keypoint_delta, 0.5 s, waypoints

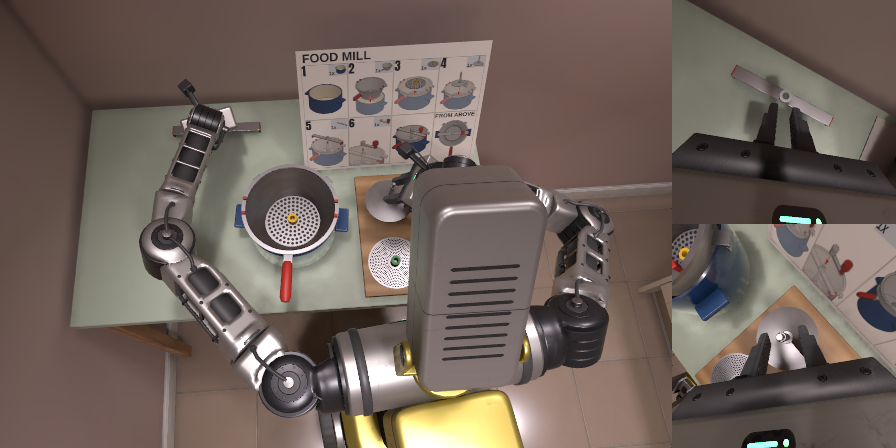R 145 1050 465, -46 86 22, 43 0 90, 39. L -277 1055 634, -17 85 49, 94 -1 33, 18. Base. Camera 1149, 1 94 34, 100 -1 0

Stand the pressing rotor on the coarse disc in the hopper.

R488523505499499501499499501 L500500500 B500500500
